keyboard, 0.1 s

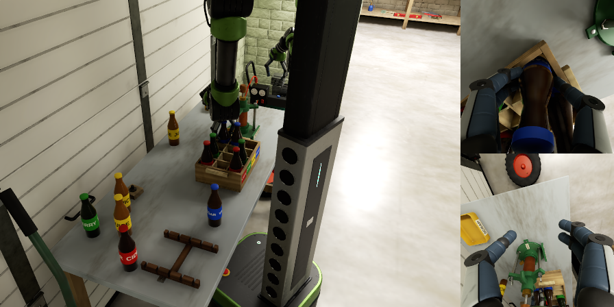R 268 797 1940, 0 100 0, 88 0 -48, 68, tips 0 -43 145, 12 42 147, -12 42 147. L -11 927 1516, -1 100 -1, 86 2 50, 46, tips 0 32 145, 12 -30 146, -12 -32 146. Base. Camera 1040, 1 56 83, 100 -2 0

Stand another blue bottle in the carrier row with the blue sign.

L> f1 x15 thumb 0 6 3 index 0 -5 2 middle 0 -5 2
